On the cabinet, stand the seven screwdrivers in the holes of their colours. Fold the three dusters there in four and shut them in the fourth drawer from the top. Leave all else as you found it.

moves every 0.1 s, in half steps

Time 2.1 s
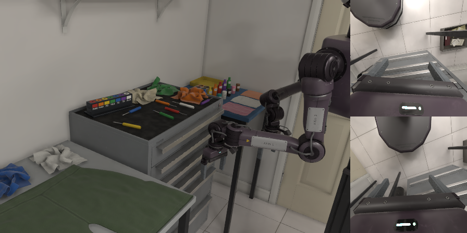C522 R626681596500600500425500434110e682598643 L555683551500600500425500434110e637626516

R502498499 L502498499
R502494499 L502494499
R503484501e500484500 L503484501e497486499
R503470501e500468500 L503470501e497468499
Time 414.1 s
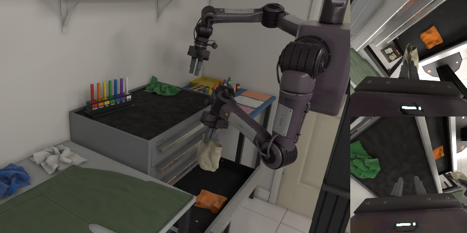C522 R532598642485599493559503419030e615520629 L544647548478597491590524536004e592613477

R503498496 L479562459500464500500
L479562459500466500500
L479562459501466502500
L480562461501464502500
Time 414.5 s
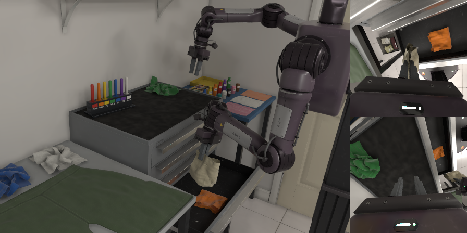C522 R532597642485599493559503419030e615520629 L540660540480597486579525556004e587612469

L480562461500464500500
L480560461502466499500
L482552464500470500500
L486542471500474500500
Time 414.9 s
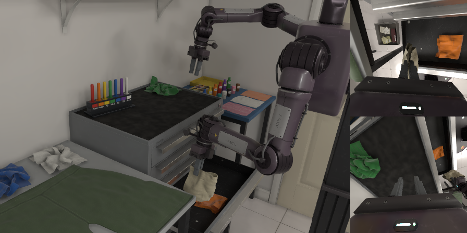C522 R532597642485599493559503419030e615520629 L535674531485597480560524576004e584612464

L491532480501480502500
L494522485501488502500
L497510490500494500500
hold
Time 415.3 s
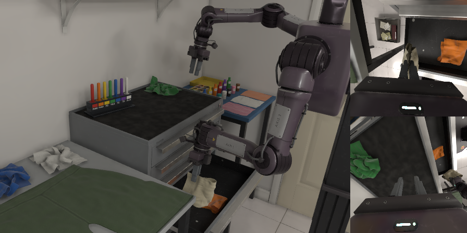C522 R532597642485599493559503419030e615520629 L533679529487597480554524581004e583611463

hold
hold
hold
hold
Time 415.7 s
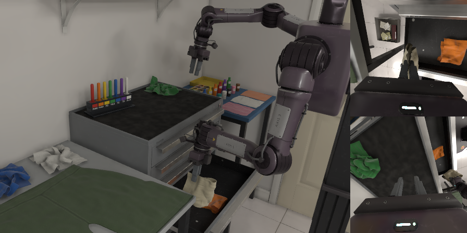C522 R532597642485599493559503419030e615520629 L533679529487597480554524581004e583611463

R502500499 L501498502
hold
hold
hold
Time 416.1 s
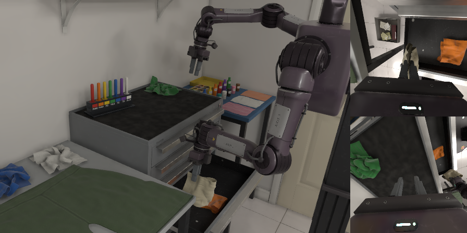C522 R532598643485599493559503419030e615520629 L533678529487597480554524581004e583611464

R503500496 L501502497
R504510498e495514496 L501512497e498512501
R504528498e495530496 L502528499e499530503
R502542499e494544497 L502542499e496540505
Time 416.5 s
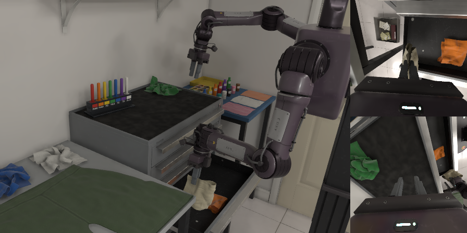C522 R532601643485599493559503419030e615523629 L533682529487597480554524581004e583614463

R501548497e494548497 L500550500e491540505
R501546497e495546498 L502546499e493540504
R504540498e495544498 L502540499e497540504
R504534498e495540496 L502534499e499540503
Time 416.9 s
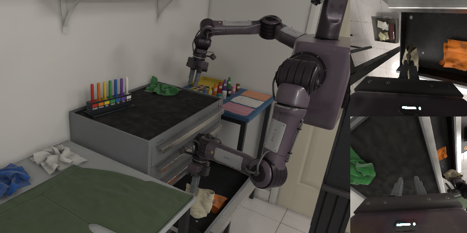C522 R532612643485599493559503419030e615533629 L533693529487597479554524581004e582623463

R503534496e494540497 L502534499e498540505
R503532496e494540497 L502532499e498540505
R504524498e494534494 L502524499e503540505
R502508499
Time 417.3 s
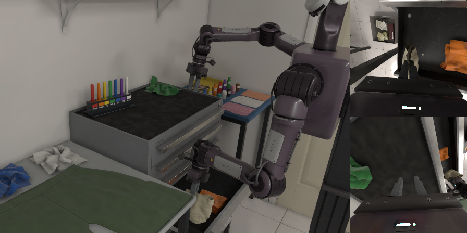C522 R532619643485599493559503419030e615541629 L533700529487597480554524581004e582632463

hold
L501498497
hold
hold
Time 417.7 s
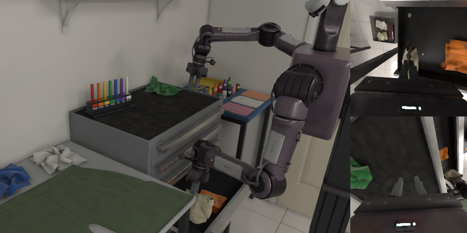C522 R532619642485599493559503419030e615541629 L533700529487597480554524581004e583632463

L496508502500500504500
L496516505499500507500
L493526508497498511500
L491532509496500514500
